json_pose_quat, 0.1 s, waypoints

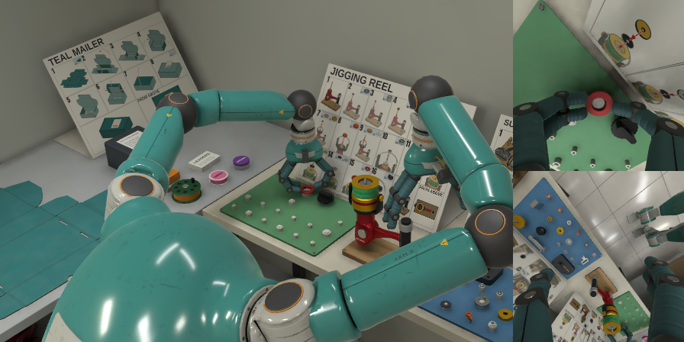R 482 -156 254, 1 0 -100, -90 43 0, 126, tips 0 -75 146, 12 74 147, -12 74 147. L 620 343 13, 1 0 -100, 79 -61 1, 30, tips 0 26 129, 12 -21 131, -12 -22 130. Base. Camera -536 -1011 1153, 51 69 -52, 77 -63 -8
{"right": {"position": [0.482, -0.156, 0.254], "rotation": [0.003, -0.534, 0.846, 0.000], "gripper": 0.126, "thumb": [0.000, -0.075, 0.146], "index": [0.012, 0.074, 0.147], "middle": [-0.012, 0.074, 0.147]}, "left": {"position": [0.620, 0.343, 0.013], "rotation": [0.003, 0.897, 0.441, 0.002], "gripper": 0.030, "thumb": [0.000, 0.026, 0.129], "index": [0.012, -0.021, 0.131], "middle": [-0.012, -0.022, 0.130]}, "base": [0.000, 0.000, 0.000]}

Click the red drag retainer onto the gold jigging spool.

{"right": {"rotation": [0.006, -0.531, 0.848, 0.000]}, "left": {"position": [0.620, 0.342, 0.013], "rotation": [-0.001, 0.899, 0.437, -0.001], "gripper": 0.015, "thumb": [0.000, 0.020, 0.127], "index": [0.012, -0.017, 0.129], "middle": [-0.012, -0.017, 0.129]}}
